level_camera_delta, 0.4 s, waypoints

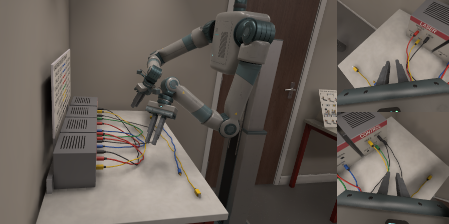R -161 447 1541, -41 87 28, 57 0 82, 21. L -27 445 1013, -23 86 -45, -90 0 44, 21. Base. Camera 598, 3 29 96, 99 -11 0

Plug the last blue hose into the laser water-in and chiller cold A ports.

R497501496500500500500 L497503496501500499500 B501501501
